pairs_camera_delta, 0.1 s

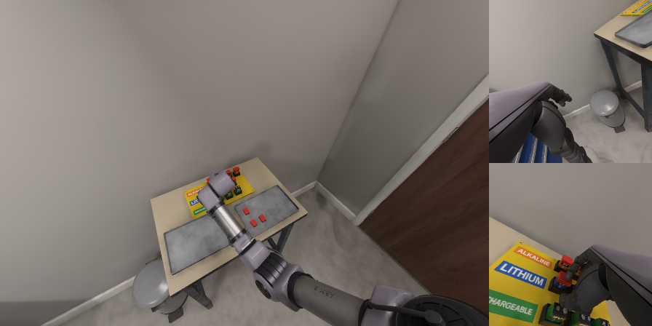R -134 120 809, -6 63 77, -31 -75 59, 14, tips 15 25 124, 22 64 124, 5 44 74, -11 40 66, -27 38 60. L -394 535 404, 0 71 70, 66 53 -53, 96, tips 15 12 123, 26 -105 124, 5 -106 125, -16 -106 122, -40 -102 103. Base. Head -41 45. Camera 723, 0 -71 -70

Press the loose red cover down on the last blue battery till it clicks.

R: position x=+3 y=+8 z=+0 rotation rx=-2.7 ry=+1.2 rz=-1.7 grip=+5 thumb thumb_x=+0 thumb_y=-1 thumb_z=+0 index index_x=+1 index_y=+10 index_z=+4 middle middle_x=+0 middle_y=+0 middle_z=+0 ring ring_x=+0 ring_y=+0 ring_z=+0 little little_x=+0 little_y=+0 little_z=+0 | L: position x=+2 y=+3 z=-3 rotation rx=-0.2 ry=+0.0 rz=+0.0 | base forward=+0 left=+0 turn_left=+0.0
